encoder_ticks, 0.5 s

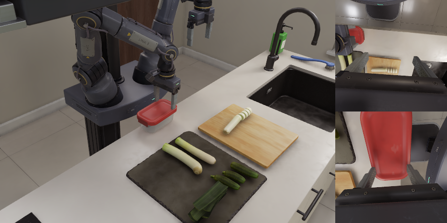R joints -5 27 33 117 -36 59 -31, 345 -57 83, 0 0 -100, -100 -4 0, 76. L joints -38 4 -6 92 -17 94 32, 346 137 300, 0 0 -100, 0 100 0, 110. Torso joints 529. Camera 1047 -877 784, -53 63 -57, 75 66 4
1987,2358,2425,3375,1633,2719,1698,76,1620,2099,1981,3096,1860,3119,2412,110,529

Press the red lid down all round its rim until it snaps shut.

1984,2381,2409,3385,1609,2691,1714,76,1621,2101,1980,3093,1860,3120,2411,110,528
